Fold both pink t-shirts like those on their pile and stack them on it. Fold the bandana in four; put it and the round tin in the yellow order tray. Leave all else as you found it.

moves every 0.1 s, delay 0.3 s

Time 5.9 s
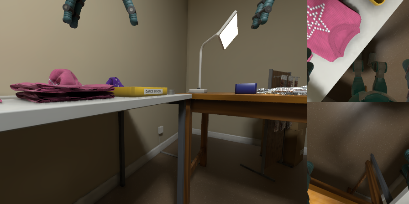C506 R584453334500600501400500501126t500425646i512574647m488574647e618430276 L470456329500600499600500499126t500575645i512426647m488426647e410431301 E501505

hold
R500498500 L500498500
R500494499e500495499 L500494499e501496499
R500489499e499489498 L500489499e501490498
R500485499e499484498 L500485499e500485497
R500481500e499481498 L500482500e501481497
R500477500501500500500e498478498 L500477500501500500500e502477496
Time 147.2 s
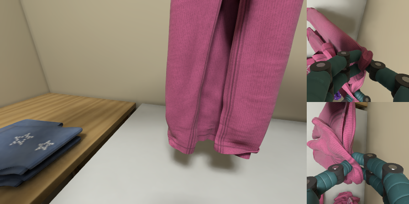C523 R537443305484583554516449584000t500485643i512498646m488500645e609434264 L509445304527581553504445583000t500514645i512498647m488498647e424422273 E500523

R501500500
hold
hold
hold
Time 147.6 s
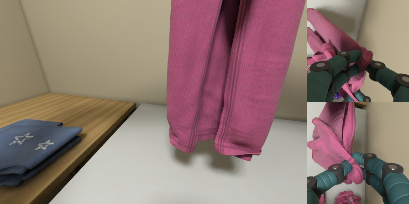C523 R537443304485583554517448584000t500485643i512498646m488500645e609432263 L509445304527580553504444583000t500514645i512498647m488498647e423422274 E500523

hold
hold
hold
hold
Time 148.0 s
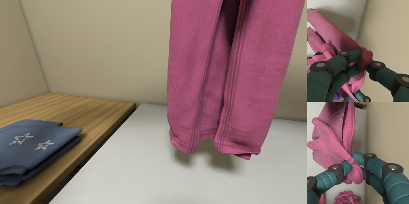C523 R537443304485583554517449584000t500485643i512499646m488500645e610432263 L509445304527580553504444583000t500514645i512498647m488498647e423422274 E500523

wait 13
B498498498
B495493495
B491488492
B486483488
B482479485
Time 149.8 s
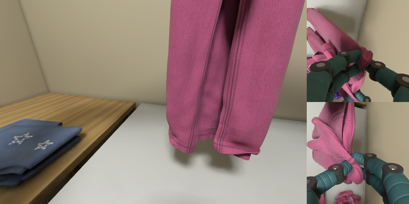C523 R537443305485583554517449584000t500485643i512499646m488500645e609432263 L509445304527581553504444583000t500514645i512498647m488498647e423422273 E500523

B479475482
B476472480
B474469478
B472467476
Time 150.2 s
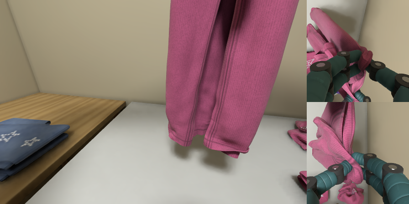C523 R537443304485583554517449584000t500485643i512499646m488500645e608432265 L509445304527580553504444583000t500514645i512498647m488498647e421422274 E500523

B471465474
B470464474
B470464474
Lt500483492i500513493m500515492 B470465475
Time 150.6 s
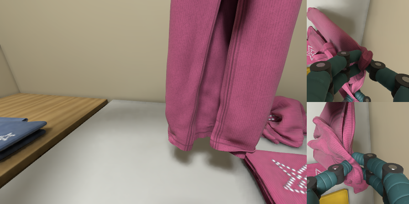C523 R537443304485583554517449584000t500485643i512499646m488500645e607432266 L509445304527581553504444583000t500514645i512498647m488498647e421422274 E500523

Lt500486494i500511495m500513494 B471466476
Lt500483492i500513493m500515492 B472467476
Lt500480490i500515492m500517491 B475470478
Lt500483492i500513493m500515492 B478473480
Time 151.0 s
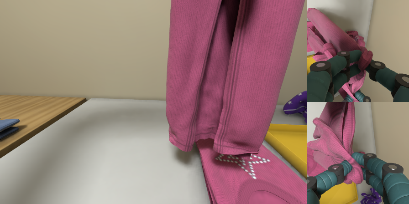C523 R537443304484583554517449584000t500485643i512499646m488500645e607432266 L509445304527581553504444583000t500514645i512498647m488498647e421422275 E500523

Lt500480490i500515492m500517491 B480477483
Lt500477488i500517490m500519489 B484481486
Lt500475487i500519489m500521488 B488485489
Lt500472484i500521487m500523486 B492490493
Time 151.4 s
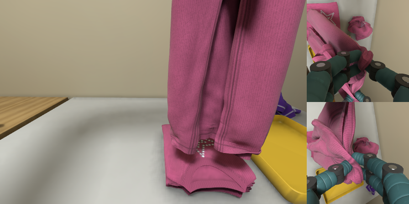C523 R537443304484583554517448584000t500485643i512499646m488500645e608432265 L509445304527580553504444583000t500514645i512498647m488499647e421422274 E500523

Lt500471483i500522486m500524485 B496495497
hold
Li500522487
hold
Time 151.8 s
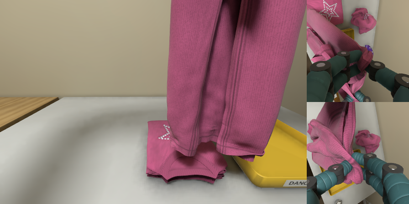C523 R537443304484583554517448584000t500485643i512499646m488500645e609432264 L509445304527580553504444583000t500513645i512499646m488499647e423422274 E500523

hold
hold
R500500500 L500500500
E492506
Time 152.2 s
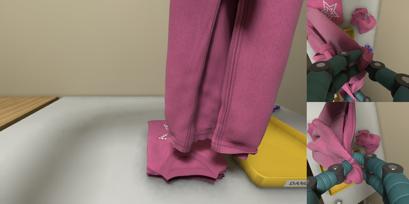C523 R537443304485583554517449584000t500485643i512499646m488500645e610432263 L509445304527581553504444583000t500513645i512499646m488499647e423422274 E500523

E476517
E463525
E467522
hold
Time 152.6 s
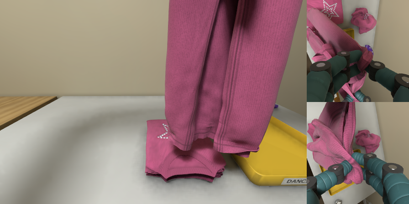C524 R536443305484583554516449584000t500485643i512499646m488500645e609432265 L508445304526580553503444583000t500513645i512499646m488499647e423422272 E499524

hold
hold
hold
hold
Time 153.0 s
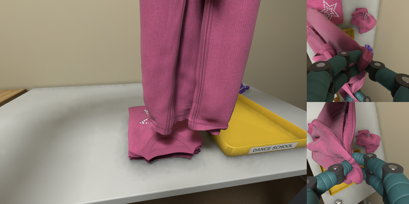C529 R526441310477583551505449586000t500485643i512499646m488500645e603430279 L498443305519580556492444583000t500513645i512499646m488499647e418420263 E492528

hold
hold
hold
hold
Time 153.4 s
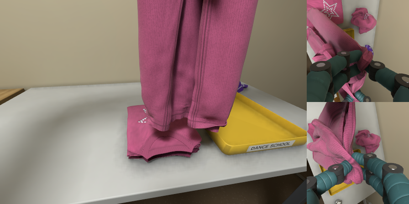C529 R525441310477583551505449586000t500485643i512499646m488500645e603430280 L498443305519580556492444583000t500513645i512499646m488499647e417420262 E491529

hold
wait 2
R499502500500499500500 L497500501
R496503500 L494499502
R494503501500499500500 L493500502
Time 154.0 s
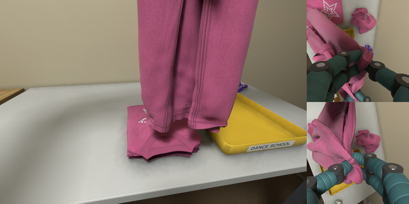C529 R525441310477583551505449586000t500485643i512499646m488500645e603430280 L498443305519580556492444583000t500513645i512499646m488499647e417420262 E491529

R493503502 L492501503
R492503503 L491503503
R492504503 L491504503
R492505503 L491505504
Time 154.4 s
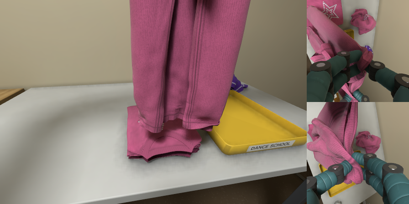C529 R523442310476583551504448586000t500485643i512499646m488500645e602431281 L496443306519581556492444583000t500513645i512499646m488499647e416421262 E491529

R492507504 L491506504
R493508505 L492507504
R494509505 L493508505
R496511505 L494511506
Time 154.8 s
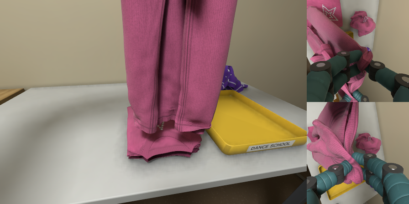C529 R519444311476583551503449586000t500485643i512499646m488500645e599431282 L492445307519580556492444583000t500513645i512499646m488499647e413422262 E491529

R497514505499500500500 L496514506499500500500
R498516506 L497516506
R498517507499500499500 L497517507499500500500
R498516508499500499500 L497516509499500500500
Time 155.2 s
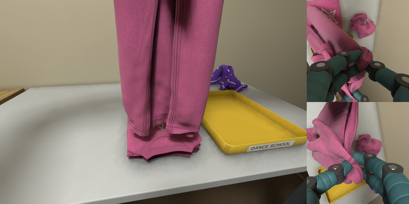C529 R517448314476583551504449586000t500485643i512499646m488500645e598433284 L489449309519581556492444583000t500513645i512499646m488499647e410425262 E491529

R498515510499500500500 L497515511498500500500
R499513512498500500500 L498513512
R499513513 L498512514499500500500
R498513514499500500500 L498512515499500500500
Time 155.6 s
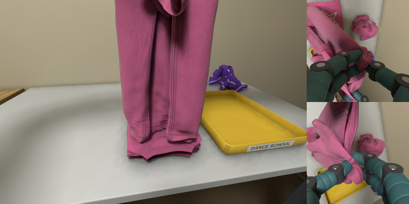C529 R516455317476584549503450587000t500485643i512499646m488500645e598436286 L488456312520582554492446584000t500513645i512499646m488499647e408429263 E491529

R498513514498500500500 L497512514498499500500
R499513514 L497513513498499500500
R499513512499500499500 L498513513498500500500
R499514511498500499500 L498514512
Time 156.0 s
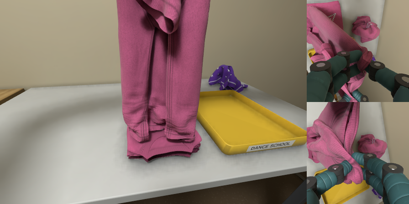C529 R515460323476585547503452588000t500485643i512499646m488500645e597440287 L488461318520583552492448585000t500513645i512499646m488499647e408433265 E491529

R499514512498500500500 L498514512499500499500
R499514511498500500500 L497514512498500499500
R499515511498500499500 L498515511498500500500
R499515511498500499500 L498515511498500500500
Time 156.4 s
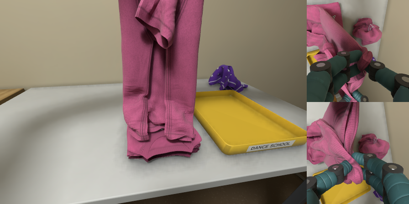C529 R514466328477586545503455589000t500485643i512499646m488500645e596443289 L487467323520584550492450586000t500513645i512499646m488499647e409437267 E491529

R499515511498500500500 L498514511498499500500
R499515511498500500500 L498515511498499500500
R499515512498500499500 L498515512498500500500
R499514512497500499500 L498514512497500499500
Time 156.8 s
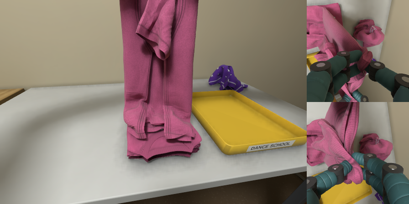C529 R513472333477588542503458590000t500485643i512499646m488500645e594447291 L486473328521586547492453588000t500513645i512499646m488499647e409440268 E491529

R499514512497500500500 L497514512497500499500
R499514511497500500500e496504502 L497514512497500500500
R499514511497500499500 L498514512497500500500
R499513512497500499500 L498514512497500499500
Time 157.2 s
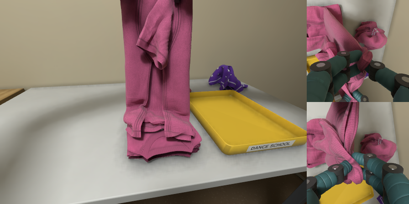C529 R513478337478590538503461592000t500485643i512498646m488500645e593450292 L485479333521587544491457590000t500513645i512499646m488499647e410444270 E491529

R499515513497500499500 L498515512497500499500
R499514513497500499500 L498514513497499500500
R499514512497500500500 L498514512497499500500
R499514511497500500500 L498513511497500500500
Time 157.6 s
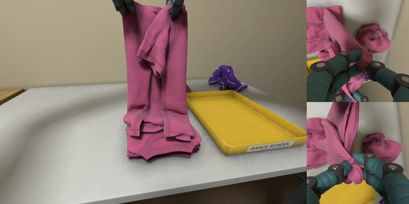C529 R512484342479592534502465594000t500485643i512498646m488500645e590452293 L484486338522589540491461592000t500513645i512499646m488499647e412448272 E491529

R499513511497500499500 L497512511497500500500
R499511510497500499500 L498511510497500499500
R499511509 L498511510497500499500
R499510508498500500500 L498510509498500500500
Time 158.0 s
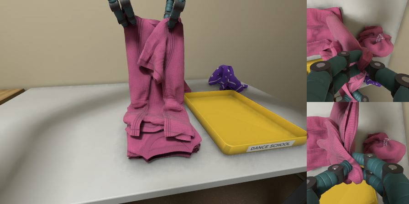C529 R511490347479593530502470595000t500485643i512498646m488500645e587455295 L484491343522591536491465593000t500513645i512499646m488499647e415451274 E491529

R500509508498500499500 L498509508498499500500
R500508507498500499500 L498508507498499500500
R499508507498500500500 L499507506498500500500
R500507506498500500500 L499506506
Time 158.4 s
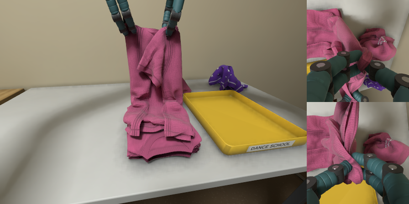C529 R511495351480594526502473596000t500485643i512498646m488500645e583458296 L483496347523592532491469595000t500513645i512499646m488499647e418454275 E491529

R500506505 L499505505499500500500
R500505504499500499500 L499505504499500500500
R500504503 L499504503
R501502502 L499502502
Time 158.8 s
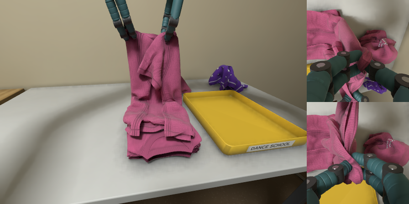C529 R510498354480595524502476597000t500485643i512498646m488500645e581459297 L482499350523593530490472595000t500513645i512499646m488499647e421456276 E491529

hold
R501501500
hold
hold
hold
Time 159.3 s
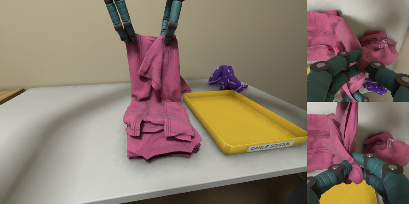C529 R510499355481595523502477597000t500485643i512498646m488500645e579460297 L482500351523593529491472596000t500513645i512499646m488499647e422456277 E491529

R501497497 L500496498
R501493494501500500500 L501491496501499499500
R502489491502500500500 L501487493502499500500
R502486490503500501500 L501485490503500500500
R502483488504500501500 L502483488504500501500
R503481486505500500500 L501480487505500501500
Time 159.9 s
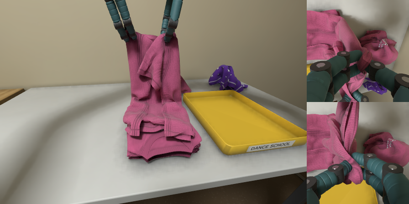C529 R510498354480595524502476597000t500485643i512498646m488500645e580459297 L483499350523593530490472595000t500513645i512499646m488499647e421456276 E491529

R503478484505500500500e513486495 L502477484506500501500
R503476483505500501500 L502474482506500500500
R503475482505500501500 L502474481505499500500
R503474481505500501500 L502473481505499501500
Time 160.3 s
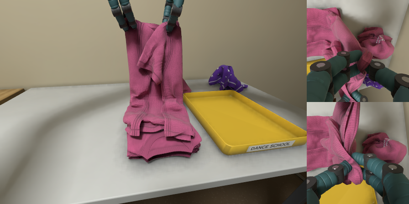C529 R511491349480593530502470595000t500485643i512498646m488500645e585456296 L483492345522591535490466594000t500513645i512499646m488499647e417452275 E491529

R503474481504500500500 L503473481505500501500
R504475482504500500500 L502473481504500501500
R503474481504500501500 L502473481504500501500
R503474481504500501500 L502473481504500500500
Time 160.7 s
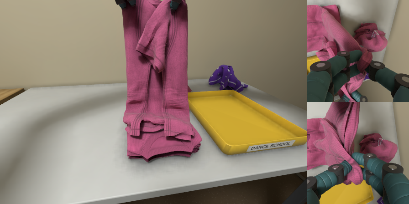C529 R512480341478590538503462592000t500485643i512499646m488500645e590450293 L485481337521588543490458590000t500513645i512499646m488499647e413446272 E491529

R503474482504500500500 L503473480504500500500e496481491
R504474482503500500500 L503473480504500501500
R503475481503500500500 L502474480503500501500
R503476480503500500500 L503474480503500500500
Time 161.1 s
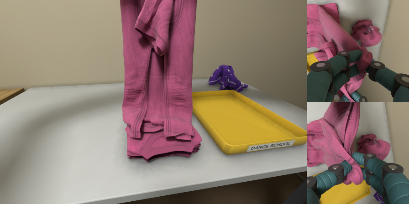C529 R513468333477587544504456590000t500485643i512499646m488500645e594445291 L486469329520585549491452587000t500513645i512499646m488499647e410439269 E491529

R503475480 L503474479503500500500
R504476479502499500500 L503474478
R504476478 L503476477501500500500
R504479477501500500500e503484492 L503479476501500501500
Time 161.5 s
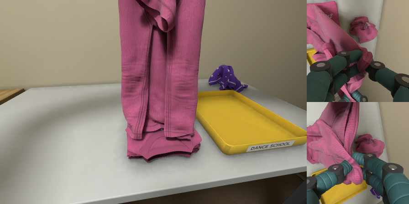C529 R514457325477584548504451587000t500485643i512499646m488500645e595439288 L487458321520582553491448585000t500513645i512499646m488499647e409432265 E491529

R504487478 L503486477
R503495478 L503494478501500500500
R503499480 L503498480
R503501483 L502500482
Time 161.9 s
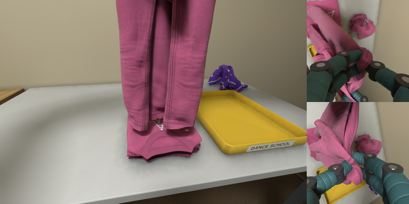C529 R516447316476583550504449586000t500485643i512499646m488500645e596433285 L489448311519581555492445583000t500513645i512499646m488499647e410426262 E491529

R503502486 L501501485
R502502488 L501501488
R501501494 L501501493
Ri500479487
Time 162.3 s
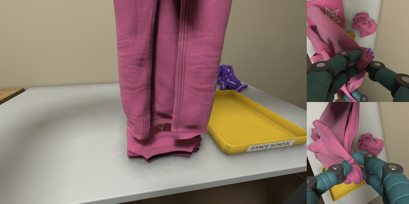C529 R517446307476583550504449586000t500485643i512499646m488500645e598430283 L490447303519581556492444583000t500513645i512499646m488499647e409423260 E491529

hold
hold
hold
hold
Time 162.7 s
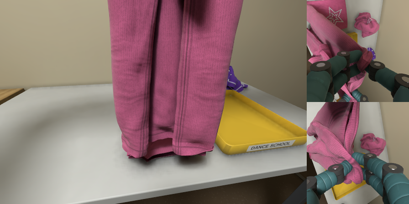C529 R518446304476583550504449586000t500485643i512499646m488500645e599430283 L491447300519581556492445583000t500513645i512499646m488499647e409423260 E491529

hold
hold
hold
hold
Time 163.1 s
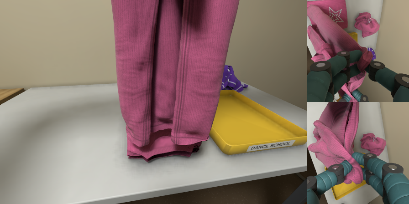C529 R518446304476583550504449586000t500485643i512499646m488500645e599430283 L491447300519581556492445583000t500513645i512499646m488499647e409423260 E491529

L499500500
R500502500 L499502501
R500505501501500500500 L499505501
R500507502 L499507502500499500500
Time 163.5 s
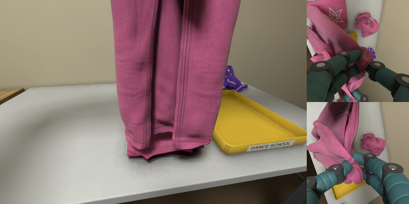C529 R518446304476583550504449586000t500485643i512499646m488500645e599430283 L491447300519581556492445583000t500513645i512499646m488499647e409423260 E491529

R501508503 L499508503
R500510504 L499509504
R499510505 L499510505
R499510506 L498510506
